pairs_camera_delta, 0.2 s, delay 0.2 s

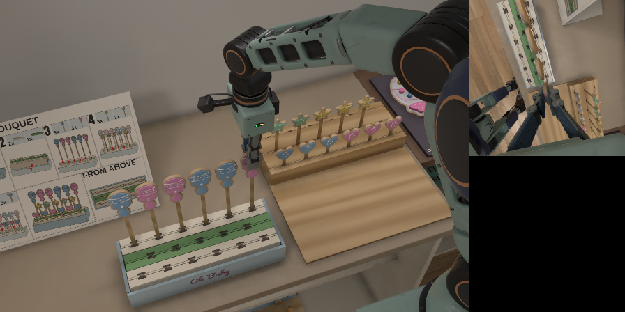R 35 4 1088, 3 62 78, -32 -73 60, 8. Base. Camera 1095, -3 -65 -76

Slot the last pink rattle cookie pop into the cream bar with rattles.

position x=+1 y=+5 z=+5 rotation rx=+0.0 ry=+0.0 rz=+0.0 grip=-1 | base forward=+0 left=+0 turn_left=+0.0
